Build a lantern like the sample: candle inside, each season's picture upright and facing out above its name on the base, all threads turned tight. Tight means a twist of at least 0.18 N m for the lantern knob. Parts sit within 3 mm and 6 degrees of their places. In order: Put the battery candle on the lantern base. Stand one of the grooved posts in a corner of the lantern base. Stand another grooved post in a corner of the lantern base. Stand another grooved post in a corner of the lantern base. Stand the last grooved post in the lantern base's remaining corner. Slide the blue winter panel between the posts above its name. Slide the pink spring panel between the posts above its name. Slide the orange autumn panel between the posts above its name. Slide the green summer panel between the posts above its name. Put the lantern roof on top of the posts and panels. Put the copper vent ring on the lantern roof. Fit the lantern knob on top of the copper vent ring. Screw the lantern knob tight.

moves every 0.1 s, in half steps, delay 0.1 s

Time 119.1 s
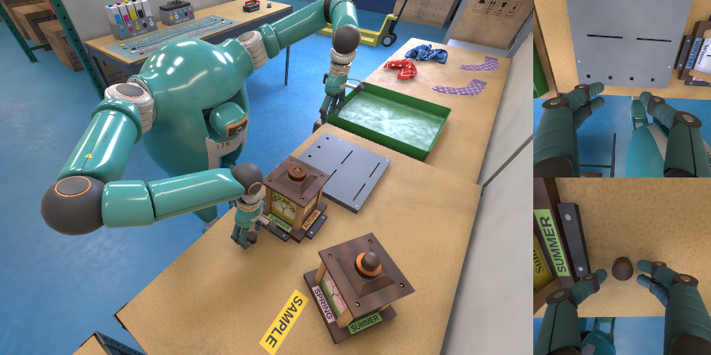C548 R490662344499600500440500420041t500470645i512528646m488528647e427583311 L554619433500600500438500421049t500534645i512467646m488467647e560560508

Rt500505499i500496499m500496499
Rt500500501i500499500m500499500
Rt500499500
Rt500503500i500497500m500497500
Rt500505500i500496500m500496500
Ri500496500m500495500
Rt500505500i500496500m500496500
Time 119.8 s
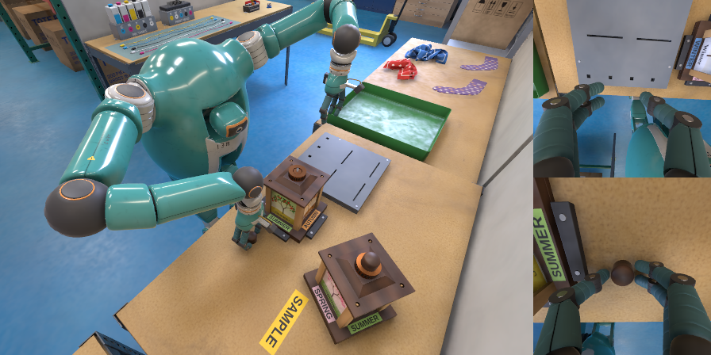C548 R490664344499600500440500420033t500475645i512524646m488524646e427585311 L554619433500600500438500421049t500534645i512467646m488467647e560560508

Rt500505500i500496500m500496500
Rt500502500i500496500m500496500
Rt500502499i500499500m500499500
Rt500507497i500496498m500495498
Rt500513495i500492497m500492497
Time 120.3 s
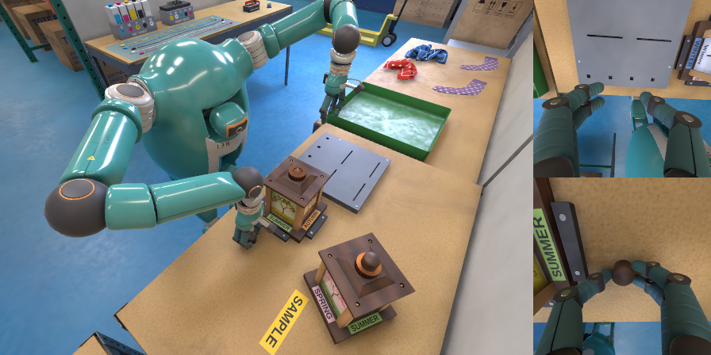C548 R490664344499600500440500420026t500478646i512521647m488521647e427585311 L554619433500600500438500421049t500534645i512467646m488467647e560560508

Rt500513495i500491497m500491497
hold
Rt500512496m500491497
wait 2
R500482500
R500460500
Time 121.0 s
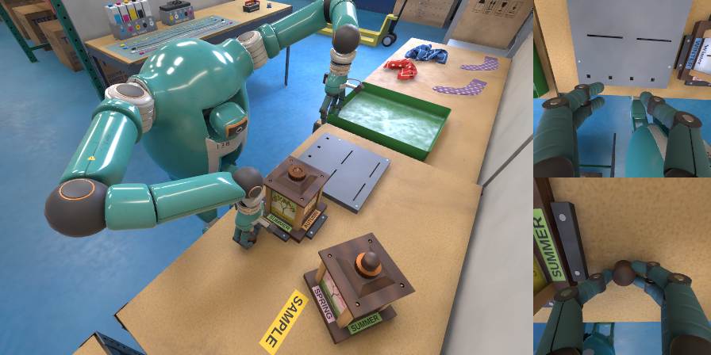C548 R490664344499600500440500420024t500480645i512521646m488520646e427585311 L554619433500600500438500421049t500534645i512467646m488467647e560560508

R503428500500498500500
R504404504500492500500
R513390510500474500500e503444508
R522392518500452500500e519446512
R532410525500432500500
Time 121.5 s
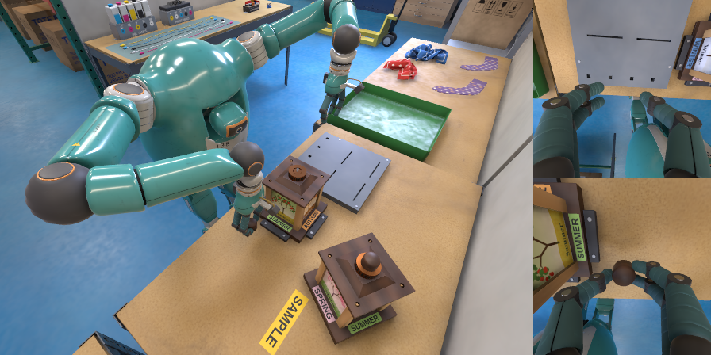C548 R491647344499600500444500417024t500480645i512521646m488520646e425575312 L554619433500600500438500421049t500534645i512467646m488467647e560560508

R536434529499418501500
R539448531500414500500
R539454531500412500500
R539456531500412500500
R539456531500412500500e547486520
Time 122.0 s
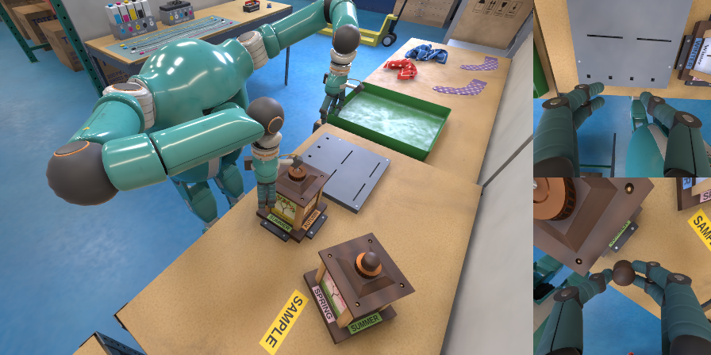C548 R501626352499600500517500401024t500480645i512521646m488520646e436569315 L554619433500600500438500421049t500534645i512467646m488467647e560560508

R540456530500414500500e546484521
R540456530501414499500e547488523
R539458531500412500500e547492523
R539454531499412499500e546490527
R539454531500412497500e546490530
